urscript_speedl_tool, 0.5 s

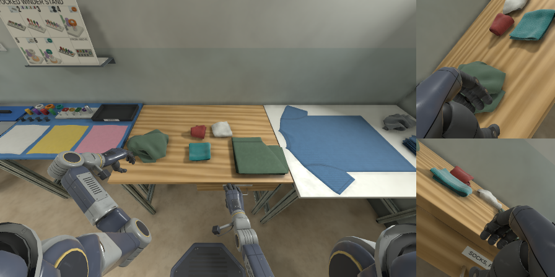R 93 751 279, -10 84 54, -7 -54 84, 42, tips 15 19 124, 21 76 126, 4 75 125, -12 76 122, -28 78 109. L -364 592 351, 4 100 8, -42 9 -90, 30, tips 14 -25 124, 21 -69 125, 4 -69 125, -13 -70 122, -28 -72 109. Base. Head 0 49. Camera 887, 0 75 66, 100 0 0

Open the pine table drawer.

speedl(in_tool([-0.123, -0.082, -0.029, -0.06, -0.18, 0.12]), a=5) # right
rq_move(143) # right
set_thumb([0.000, 0.000, 0.000]) # right
set_index([0.000, 0.000, 0.000]) # right
set_middle([0.000, 0.000, 0.000]) # right
set_ring([0.000, 0.000, 0.000]) # right
set_little([0.000, 0.000, 0.000]) # right
speedl(in_tool([0.000, 0.000, 0.000, 0.00, 0.00, 0.00]), a=5) # left
rq_move(176) # left
set_thumb([0.000, 0.000, 0.000]) # left
set_index([0.000, 0.000, 0.000]) # left
set_middle([0.000, 0.000, 0.000]) # left
set_ring([0.000, 0.000, 0.000]) # left
set_little([0.000, 0.000, 0.000]) # left
set_base([0.000, 0.000, 0.000])
set_head([0.00, 0.00])
